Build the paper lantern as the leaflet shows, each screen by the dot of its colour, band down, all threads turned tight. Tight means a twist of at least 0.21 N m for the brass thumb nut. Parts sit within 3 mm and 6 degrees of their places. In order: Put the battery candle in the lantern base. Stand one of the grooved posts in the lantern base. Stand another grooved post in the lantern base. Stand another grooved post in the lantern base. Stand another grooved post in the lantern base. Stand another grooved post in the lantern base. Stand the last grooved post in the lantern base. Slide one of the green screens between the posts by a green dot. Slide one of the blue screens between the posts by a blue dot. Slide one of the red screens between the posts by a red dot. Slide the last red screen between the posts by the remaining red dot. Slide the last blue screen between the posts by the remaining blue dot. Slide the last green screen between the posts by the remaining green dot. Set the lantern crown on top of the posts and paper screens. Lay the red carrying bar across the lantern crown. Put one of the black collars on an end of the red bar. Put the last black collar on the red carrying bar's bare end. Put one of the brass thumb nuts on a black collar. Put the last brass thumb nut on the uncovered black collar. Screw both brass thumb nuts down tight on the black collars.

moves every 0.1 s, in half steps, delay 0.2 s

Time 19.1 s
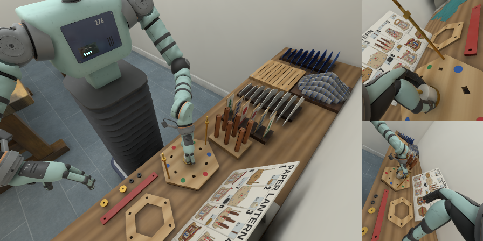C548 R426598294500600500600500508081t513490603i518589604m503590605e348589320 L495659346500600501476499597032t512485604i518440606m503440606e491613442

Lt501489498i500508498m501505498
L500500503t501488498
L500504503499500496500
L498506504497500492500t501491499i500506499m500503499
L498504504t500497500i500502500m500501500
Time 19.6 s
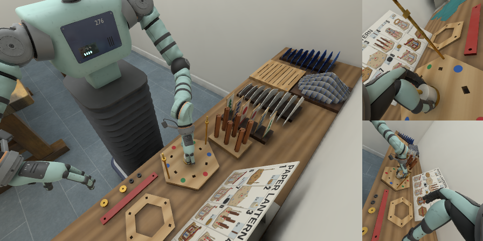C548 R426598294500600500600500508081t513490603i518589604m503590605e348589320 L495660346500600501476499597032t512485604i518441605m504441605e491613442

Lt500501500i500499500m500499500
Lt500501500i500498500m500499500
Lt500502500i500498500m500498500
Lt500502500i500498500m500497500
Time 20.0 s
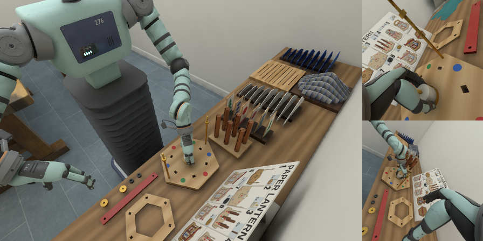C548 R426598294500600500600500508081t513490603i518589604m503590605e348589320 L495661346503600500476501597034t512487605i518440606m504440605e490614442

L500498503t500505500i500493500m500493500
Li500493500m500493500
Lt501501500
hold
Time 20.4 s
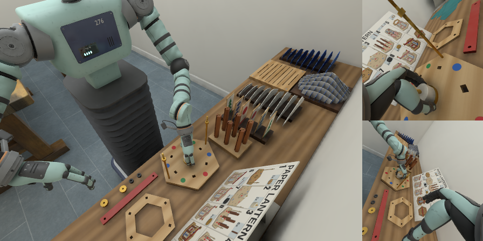C548 R426598294500600500600500508081t513490603i518589604m503590605e348589320 L495661346503600500476501597043t512490605i518435606m504435605e490614443

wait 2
Rm500499500
Ri498500500m500487500
Ri497500500m500460488
Ri496500500m501453471
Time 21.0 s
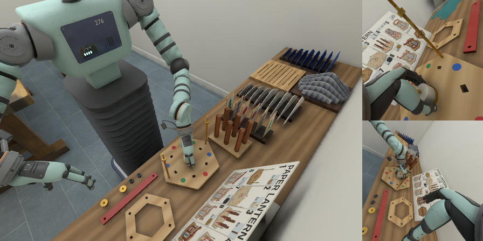C548 R426598294500600500600500508081t513490603i517589604m503586605e348589320 L495661346503600500476501597046t513490605i518432606m504431605e490614443

Ri497500500m502464460
Rm502484469
Ri499500500
hold
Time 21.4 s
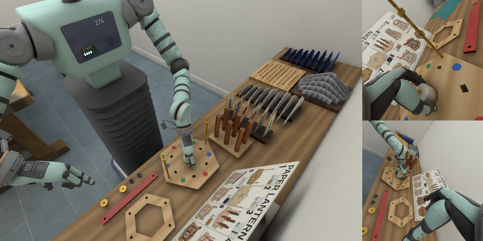C548 R426598294500600500600500508061t513490603i513589604m505538568e348589320 L495661346503600500476501597046t513490605i518432606m504431605e490614443

Rm500500498
R513498513t500505501i500495501 L500484503
R535502531t500511501i500489501 L500462503
R558506549500498500500t500512501i500489501e543516500 L501440504
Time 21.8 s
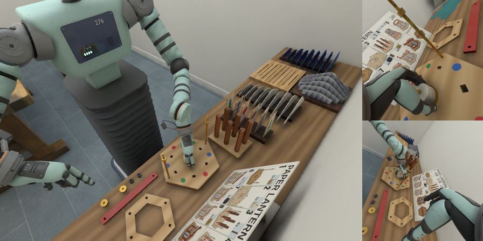C548 R427598294500600500600500508060t513490603i513589604m505537563e348589320 L495661346503600500476501597046t513490605i518432606m504431605e490614443

R572508560500496500500t500513500i500488500e556520500 L502426503500502500500
R579508565t500512500i500487500e561518501 L501414502500506500500
R580508567499496498500t500512500i500488500e565518502 L498402501501506502500
R580508567t500512500i500489500e569516507 L501396504501506502500
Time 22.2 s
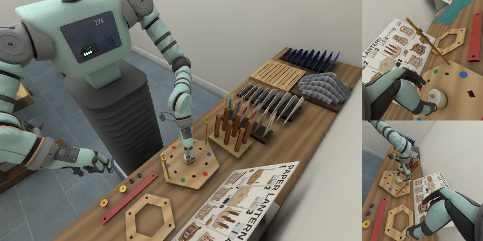C548 R442600307500600500600500509036t513506605i513571605m505537562e359593319 L495645346503600499477501597046t513490605i518432606m504431605e494611442

R577510567500498500500t500509499i500492499m500500499e571514510 L507396509500506500500
R577508567500496500500t500498500i500499500m499500500e574512513 L518402524500508500500
R580508567t500501500i500498500m500500501e575512518 L533416543501508502500
R580508567500498497500t500506499i500493499m500499500e576510522 L548434559501508502500
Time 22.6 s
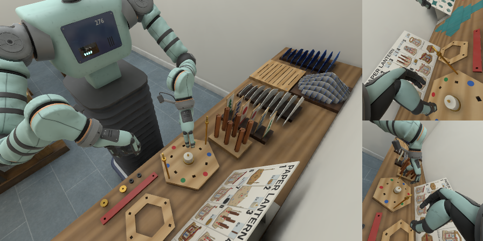C548 R458603319499600500599501512019t513517604i513561605m505537562e371595320 L496626347503600500481501598046t513490605i518432606m504431605e498607440

R580510567499496498500t501521495i502480494m500500498e576508527 L558456571501508502500
R580510567t500502500i500501500m500501500e577506531 L563472578501508502500
R578508568502498499500i499507502m500500501e575502535 L565478581501506502500
R577510567502496499500m500500501e572498538 L565482581501506502500
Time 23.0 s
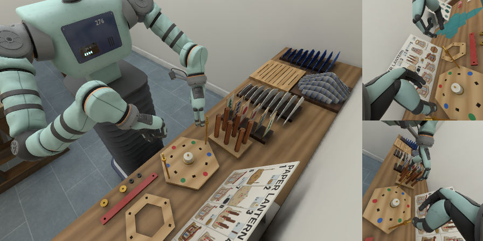C548 R478606335499600500599501514003t513527602i514549602m505537561e392597327 L509613362502600500488500599046t513490605i518432606m504431605e508601451

R576510562e570494542 L564482579500506500500
R576510562499498498500e570492544 L564482579500506500500
R578510564499496498500e565478535 L564482579501506502500
R579510565e562456518 L564484579503506500500
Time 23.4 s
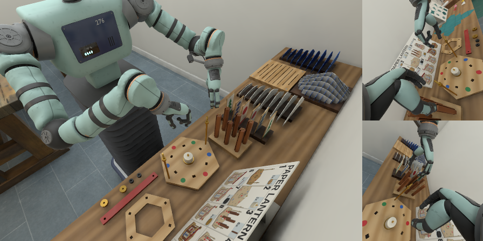C548 R495609349499600500599501517017t513519604i513560606m505537562e408595335 L524609380502600499493501600046t513490605i518432606m504431605e513598468

R578508564500498497500e561440513 L563482578503506500500
R575508561500498497500e562444528 L562482576500506500500
R575508558500496497500e565456551 L562480576500506500500
R574518559e563466568 L563482578503508500500
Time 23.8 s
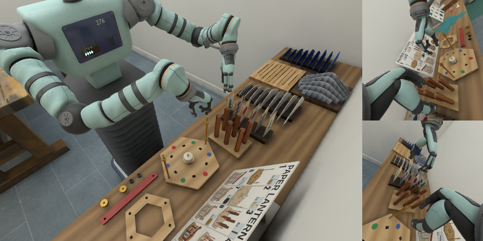C548 R511611362499600500598501519017t513519604i513560606m505537562e418587338 L537606395501600500497500600046t513490605i518432606m504431605e515594478

R567534557502496499500e557462570 L563482578502508499500
R548548542e542464554 L563480578500506500500
R521554517e521482530 L562480576501506502500
R504542499e505494514 L561480575502506499500
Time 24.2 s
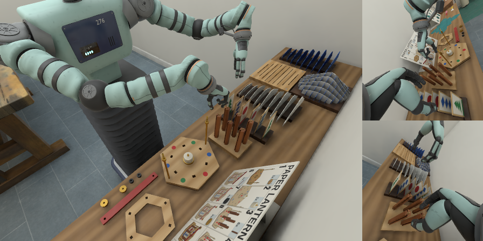C548 R528619376498600500598502522017t513519604i513560606m505537562e434576354 L553602415500600499504501600046t513490605i518432606m504431605e515588490

R496518495500500497500 L559480576502506499500
R496502498 L554482569502506499500e511474504
L547484560502504499500e510478497
L531490539
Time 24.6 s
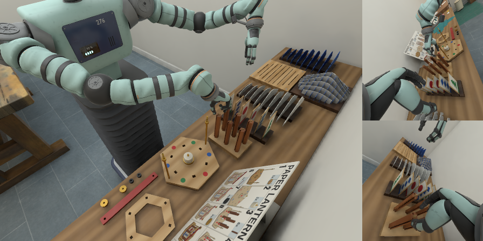C548 R529625376500600500598500522017t513519604i513560606m505537562e435575355 L567599431500600499509501600046t513490605i518432606m504431605e517582493

L511494517
R494496499
hold
hold
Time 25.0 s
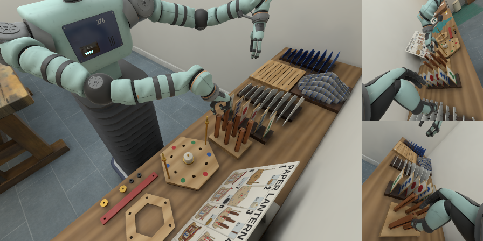C548 R529625376500600500598500522017t513519604i513560606m505537562e435575355 L571598436500600500509500600046t513490605i518432606m504431605e518580493

hold
hold
R494496499 L494496499
L493496498
hold
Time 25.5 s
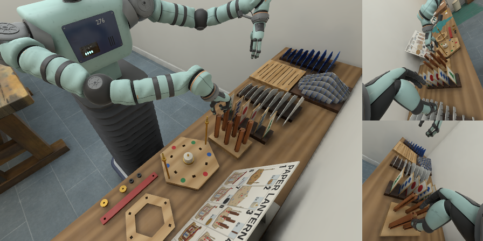C548 R529625376500600500598500522017t513519604i513560606m505537562e434576355 L571598436500600500509500600046t513490605i518432606m504431605e518580494

hold
hold
R494512502
R491528502e504502505
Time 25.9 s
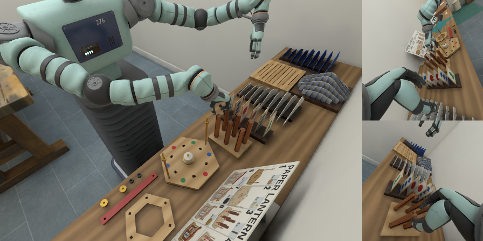C548 R529625376500600500598500522017t513519604i513560606m505537562e434576355 L571598436500600500509500600046t513490605i518432606m504431605e518580494

R493534501e505496506
R496528498e506496511
R497514500
hold
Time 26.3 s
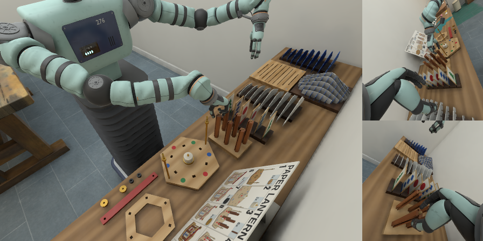C548 R528632376500600500598500522017t513519604i513560606m505537562e435576356 L571598436500600500509500600046t513490605i518432606m504431605e518580494

hold
Rt500503500i500496500
Rt500505500i500494500
Ri500494500
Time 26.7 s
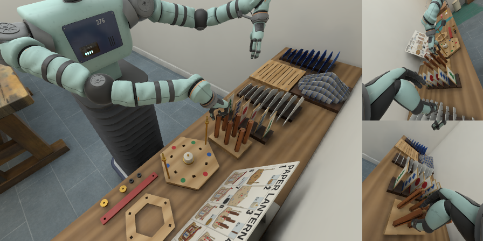C548 R528633376500600500598500522016t513519604i513559606m505537562e435576356 L571598436500600500509500600046t513490605i518432606m504431605e518580494

Rt500504500i500494500
Rt500503500i501494500
Rt500503500i501494500
Rt500502500i500496499
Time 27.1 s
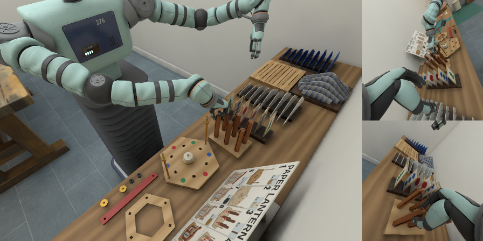C548 R528633376500600500598500522009t513524604i513553606m505536562e435576356 L571598436500600500509500600046t513490605i518432606m504431605e518580494

Rt500506498i500493497m500500498
Rt501508498i501492497m500500497
R496490501t501510497i502491497
R496480501i501492498m500500497e502486493
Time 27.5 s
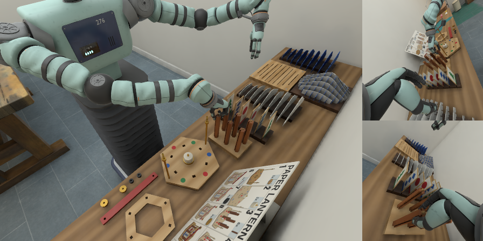C548 R528633376500600500598500522007t513524604i513551605m505537561e435576356 L571598436500600500509500600046t513490605i518432606m504431605e518580494

R494468499e505474486
R496464501m500500497e504470489
R496474501e504478495
hold
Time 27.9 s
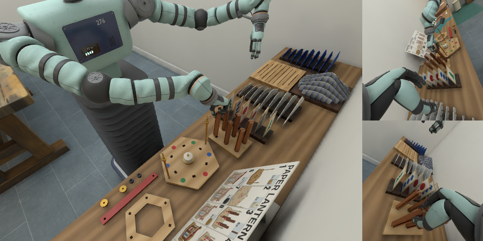C548 R528628375500600500598500522007t513525604i513551606m505537558e435571353 L571598436500600500509500600046t513490605i518432606m504431605e518580494

Rt500508498i501490497m500500498
hold
R494492499
R493470501500506500500m500500498
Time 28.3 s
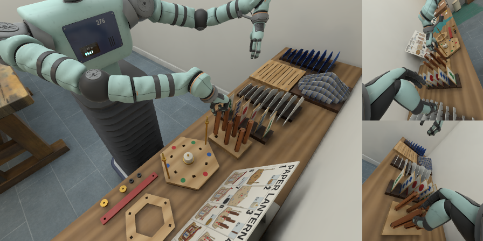C548 R528627376500600500598500522007t513525604i513551606m505537555e435570352 L571598436500600500509500600046t513490605i518432606m504431605e518580494

R490450500500514500500
R479450499500524500500
R464460495500534500500
R447478493500538500500
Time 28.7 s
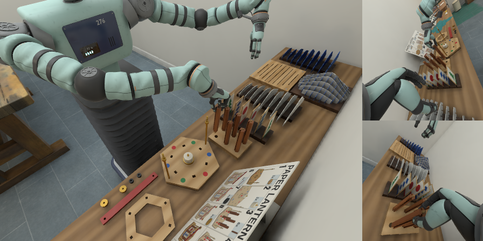C548 R526619376500600500599500512007t513525604i513551606m505537554e434565347 L571598436500600500509500600046t513490605i518432606m504431605e518580494

R434490493500538500500
R430498491500536500500
R430504488500538500500
R434504483500538500500
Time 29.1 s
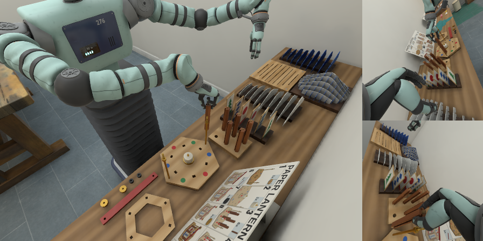C548 R514617374501600499599499484007t513525604i513551606m505537553e428561337 L571598436500600500509500600046t513490605i518432606m504431605e518580494

R437504478498538501500
R442506474500538503500
R445506469500538503500
R449506464498538501500
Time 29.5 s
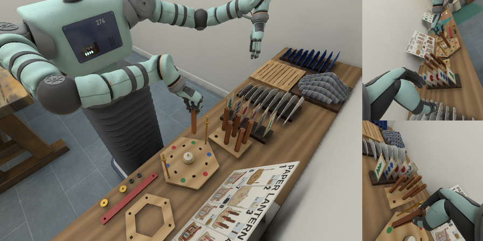C548 R501618369501600499590499456007t513525604i513551606m505537553e423561331 L571598436500600500509500600046t513490605i518432606m504431605e518580494

R454504460500538500500e486490485
R458504456501538502500
R463504453498538501500
R467506447498538501500
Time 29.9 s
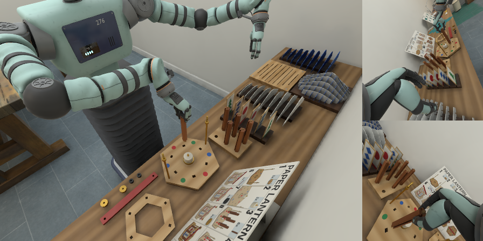C548 R491620360501600499574499433007t513525604i513551606m505537553e419559327 L571598436500600500509500600046t513490605i518432606m504431605e518580494

R470504442500538500500
R473504440500538500500
R478504436498536501500
R483504432498536501500
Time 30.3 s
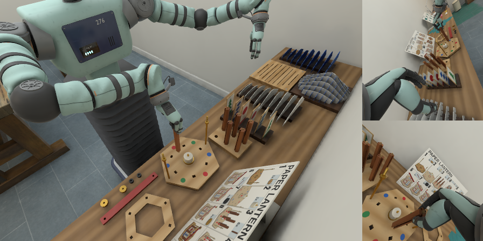C548 R485621348501600499552499414007t513525604i513551606m505537553e415558324 L571598436500600500509500600046t513490605i518432606m504431605e518580494

R484506434499536498500
R488518451499526498500
R491530472500514500500
R495522486500506500500
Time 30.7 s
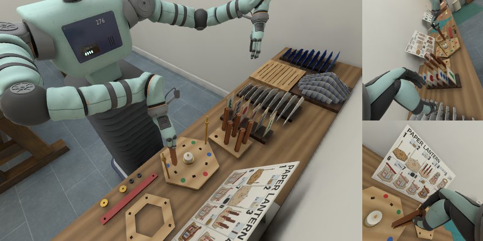C548 R482624335500600498529498404007t513525604i513551606m505537553e413559322 L571598436500600500509500600046t513490605i518432606m504431605e518580494

hold
R497496502497500500500
R497496502
hold
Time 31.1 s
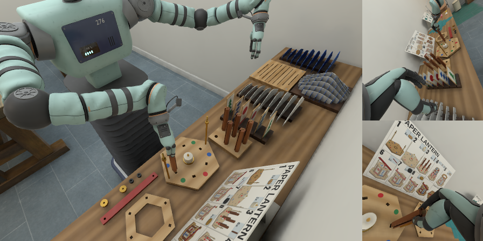C548 R482627333500600498526498404007t513525604i513551606m505537553e413561322 L571598436500600500509500600046t513490605i518432606m504431605e518580494

hold
hold
R500500500502500499500
R502504499502502499500
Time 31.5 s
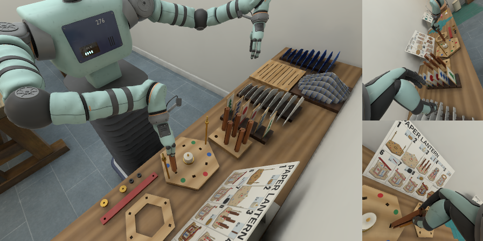C548 R482627333500600497527497404007t513525604i513551606m505537553e413561322 L571598436500600500509500600046t513490605i518432606m504431605e518580494

R500506500
R497506500
R496508501
R496512501
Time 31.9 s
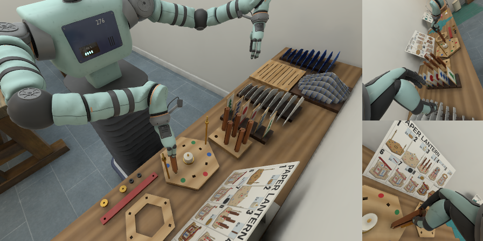C548 R483629333500600498526498403007t513525604i513551606m505537553e413562323 L571598436500600500509500600046t513490605i518432606m504431605e518580494

R497508500
hold
hold
R496504501
